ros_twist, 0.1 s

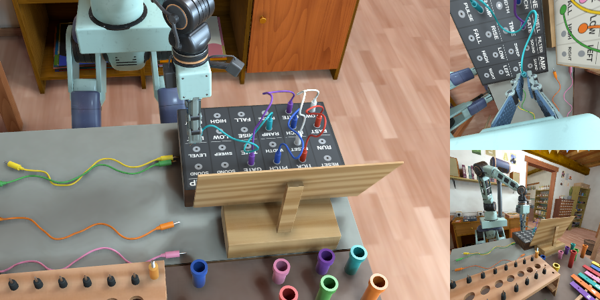R 477 162 151, 7 3 -100, 99 7 7, 11. Base. Camera 1192 105 933, -64 11 -76, 11 99 5

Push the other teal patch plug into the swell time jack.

twist: {linear: {x: -0.061, y: 0.215, z: -0.037}, angular: {x: 0.89, y: 0.08, z: -0.38}}
gripper: {position: 0.000}
cmd_vel: {linear: {x: 0.000, y: 0.000}, angular: {z: 0.00}}
